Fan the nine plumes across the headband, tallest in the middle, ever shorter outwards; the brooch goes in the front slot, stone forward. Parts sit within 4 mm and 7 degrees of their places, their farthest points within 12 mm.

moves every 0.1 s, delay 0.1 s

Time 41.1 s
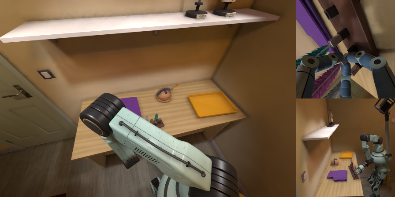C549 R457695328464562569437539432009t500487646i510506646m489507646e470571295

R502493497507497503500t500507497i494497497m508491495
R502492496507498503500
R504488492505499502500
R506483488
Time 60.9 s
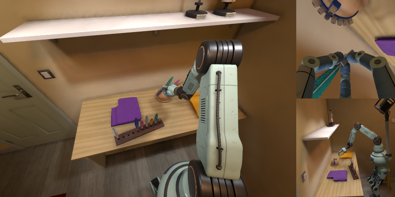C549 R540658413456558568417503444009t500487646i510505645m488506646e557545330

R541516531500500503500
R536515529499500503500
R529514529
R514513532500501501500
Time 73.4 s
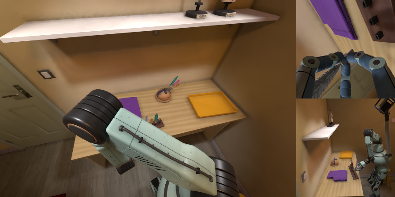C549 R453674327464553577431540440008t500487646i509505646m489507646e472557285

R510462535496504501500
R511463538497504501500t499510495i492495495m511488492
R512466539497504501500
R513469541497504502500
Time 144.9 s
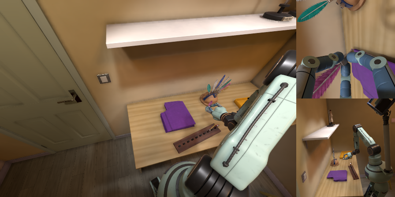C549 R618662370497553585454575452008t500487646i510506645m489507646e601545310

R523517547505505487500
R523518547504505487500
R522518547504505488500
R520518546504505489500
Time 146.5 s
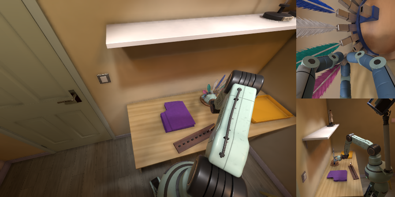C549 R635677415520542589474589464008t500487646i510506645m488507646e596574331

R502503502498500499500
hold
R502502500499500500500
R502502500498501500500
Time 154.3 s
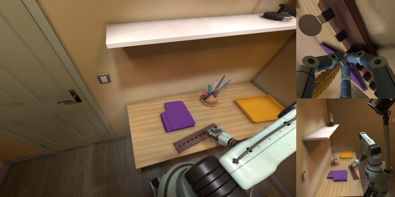C549 R622697338467558574433541438009t500487646i510506645m489507646e630575295

R500496499497500499500
R501495499498499499500
R501494498502498501500
R501494497505497503500i491495495m510491493
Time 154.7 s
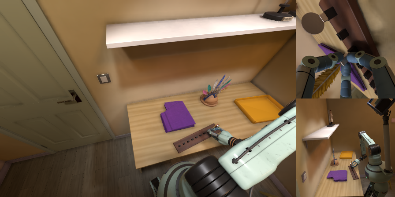C549 R622695338468562572434540436008t500487646i510506645m489507646e629571296

R502493497507497503500
R502492496506497503500
R504487492504498502500
R506483488
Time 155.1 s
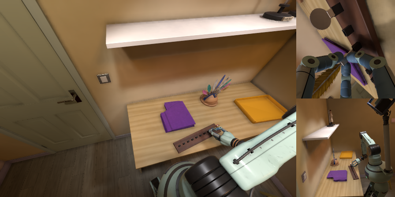C549 R622692337463555575435542437008t500487646i510505645m489507645e631573293

R505484488501500500500m509490493
R504488490
R503493495
R501498498
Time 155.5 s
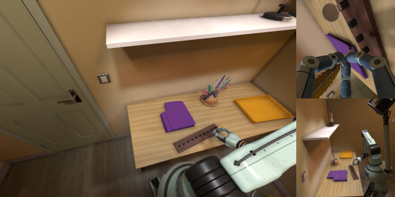C549 R625686332462553576435543437008t500487646i510505645m489507645e631568287

hold
hold
hold
B499498500
B498494500
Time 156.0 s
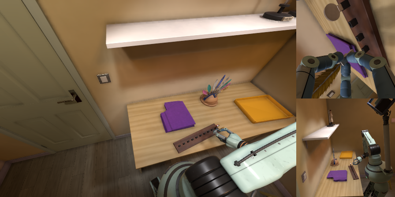C549 R625685331462553576435543437008t500487646i510505645m489507645e631567287

Rt500510495i492495495m509489493 B496490500
B494486500
B492482500
B491478500
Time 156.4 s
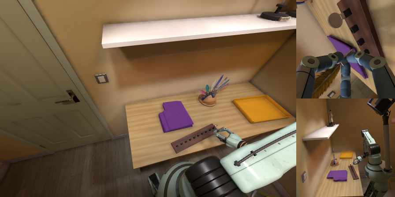C549 R625685331462553576435543437008t500487646i510505645m489507645e630567287

B490475501
B489472501
B487470500
Ri493496496 B486467500
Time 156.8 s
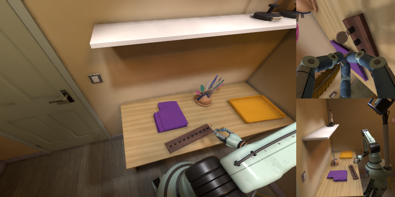C549 R625685331462553576435543437008t500487646i510505645m489507645e630567287

B486465501
B485463501
B484462500
B484462500
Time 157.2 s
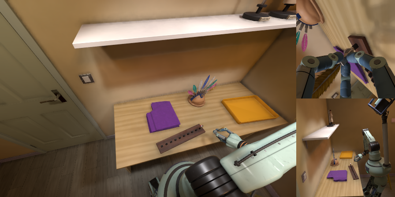C549 R625685331462553576435543437008t500487646i510505645m489507645e629567286

B484462501
B484462501
B485462500
B485464500
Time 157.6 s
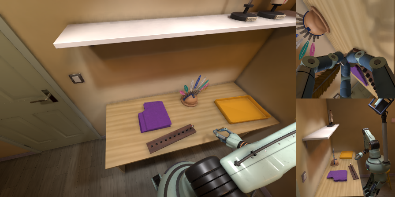C549 R625685331462553576435543437008t500487646i510505645m489507645e629567287

B486465500
B486467501
B487469501
Rt499511494i494496496m509488493 B488472500
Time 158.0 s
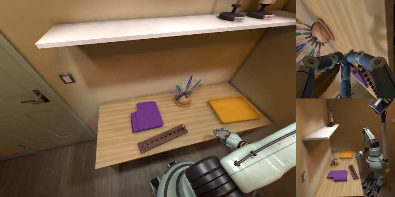C549 R625685331462553576435543437008t500487646i510505645m489507645e629567287

B490475500
B491479500
B493482500
B494486500
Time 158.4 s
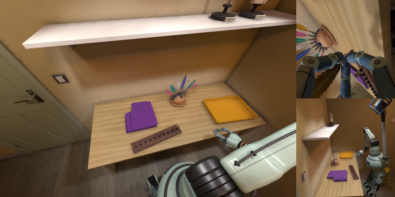C549 R625685331462553576435543437008t500487645i510505645m489507645e630567287

B496489501
B498494501
Rt499510495i495496497m508488494
hold
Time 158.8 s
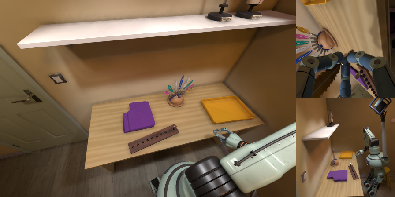C549 R625685331462553576435543437008t500487645i510505645m489506645e631567287

hold
Rt499510494m510488492
hold
hold
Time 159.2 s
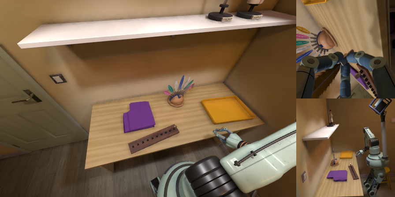C549 R625685331462553576435543437008t500487645i510505645m488506645e631567287

hold
R497497506498500499500t499510495i496497497m509488493
R493494514495499497500
R486490525492499495500
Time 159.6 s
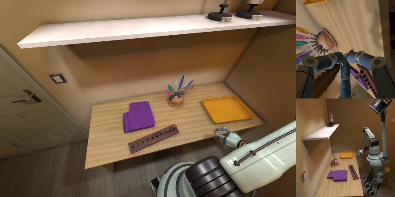C549 R624685333462555575436543436008t500487645i510505645m489506645e630566288

R483487531489499494500
R483487529489498494500
R486489525491498494500
R487491521491499494500
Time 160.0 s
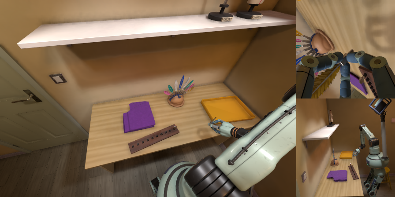C549 R618680345466568565441538429009t500487645i510505645m489506645e618555299

R487491520491500494500
R484490523491500493500
R481490527490499492500
R476488533488499490500
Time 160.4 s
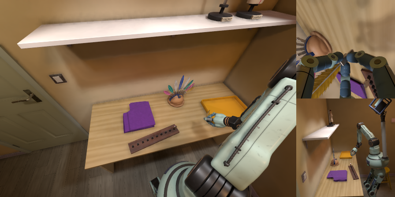C549 R611676354474579555445534424009t500487645i510505645m489506645e604546307

R471486538487500488500
R467486539488501486500
R465488537490501485500
R466490533493501485500
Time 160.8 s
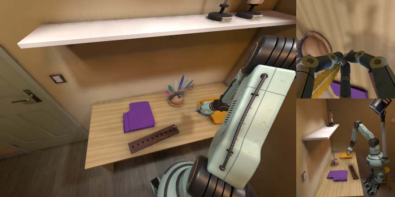C549 R599671370490591540450530418009t500487645i510505645m489506645e583537315

R467494528496501485500
R467496526499501485500
R468499524502501486500t499510495i497497498
R470501520504500488500
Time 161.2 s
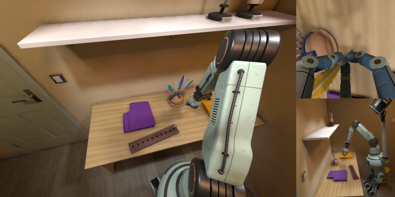C549 R585668383511593536457537418009t500487645i510505645m489506645e565535320

R474503516506500489500
R475504514509499490500
R475505513511498491500
R475507511513498491500
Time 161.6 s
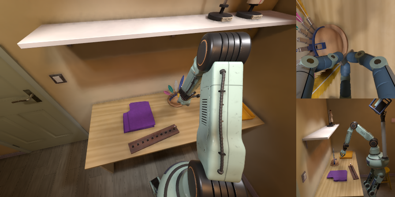C549 R574669390525585546465552422009t500487645i510505645m489506645e553537324

R475510510515497491500
R476510509516496492500
R477511507517495493500
R480510506517495494500
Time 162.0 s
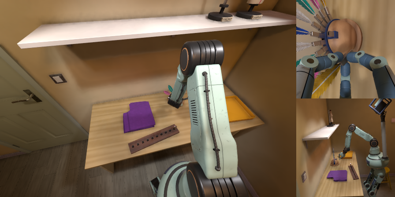C549 R563672395532569565476572435009t500487645i510505645m489506645e543544330

R481510504517495494500
R482510504517494495500
R482510504517494495500
R483509504517494495500
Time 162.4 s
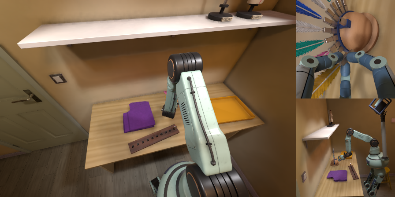C549 R554676398530549582487587453009t500487645i510505645m489506645e535557337

R484509504516495496500
R487508505512496497500
R490506507507497498500
R493505515504498499500
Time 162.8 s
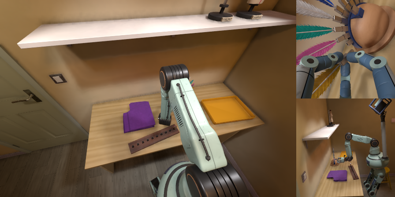C549 R548679400527530591494595470009t500487645i510505645m489506645e530573342

R494507525
R497508526
R502508519
R504505510
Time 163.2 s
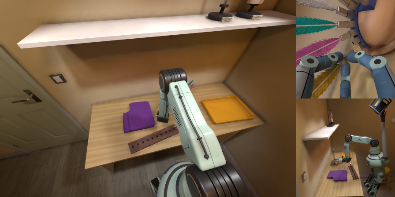C549 R546682409526528593495596473009t500487645i510505645m489506645e529578343

hold
R501500501
hold
hold
R500500501t499510495i497497499m510488492
